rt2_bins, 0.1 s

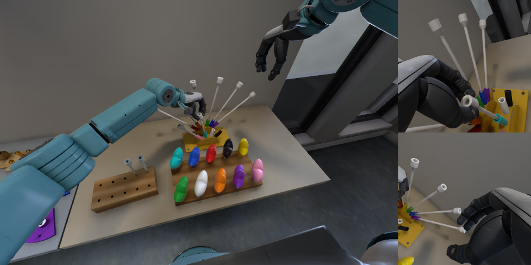R 489 -300 422, 0 0 -100, 100 0 0, 36, tips 15 21 124, 24 72 125, 7 73 125. L 581 -126 212, 0 -25 -97, -71 69 -18, 12, tips 15 -32 124, 24 -59 125, 6 -59 125. Base. Head -13 48. Camera 124 -18 625, 65 -15 -74, -23 -97 0

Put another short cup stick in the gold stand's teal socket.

0 128 128 128 128 128 128 159 128 128 128 128 128 128 128 128 128 128 128 128 128 128 128 255 127 133 129 129 125 129 128 125 129 128 128 128 128 128
